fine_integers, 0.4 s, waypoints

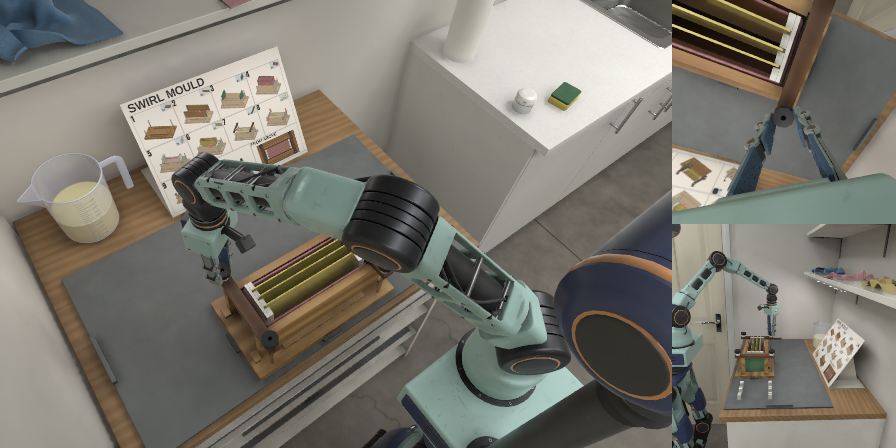R 503 305 164, 0 1 -100, -58 82 0, 32. Base. Camera -1 470 1052, 42 -39 -82, -60 -80 8
50328,30519,16393,-9472,29888,57,3197,0,0,0

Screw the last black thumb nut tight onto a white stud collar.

50133,30213,16593,-11121,29343,-70,4818,-7,2,2
